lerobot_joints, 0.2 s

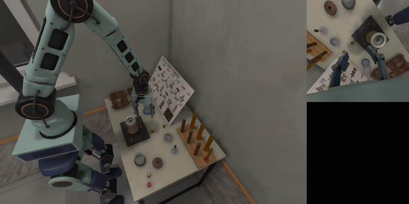R joints -5 34 8 126 -13 21 -47, 404 83 181, 0 0 -100, -94 33 0, 73. Torso joints 441. Base. Camera 357 -450 874, 12 66 -74, 97 -23 -4
{"j1.pos": -5.2, "j2.pos": 34.0, "j3.pos": 8.2, "j4.pos": 125.7, "j5.pos": -12.8, "j6.pos": 21.1, "j7.pos": -46.7, "grip.pos": 53, "t1.pos": 441.3, "forward.pos": 0.0, "left.pos": 0.0, "turn_left.pos": 0.0}

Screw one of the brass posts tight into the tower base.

{"j1.pos": -0.1, "j2.pos": 34.7, "j3.pos": 10.0, "j4.pos": 121.0, "j5.pos": -13.3, "j6.pos": 25.4, "j7.pos": -52.1, "grip.pos": 31, "t1.pos": 441.2, "forward.pos": 0.0, "left.pos": 0.0, "turn_left.pos": 0.0}
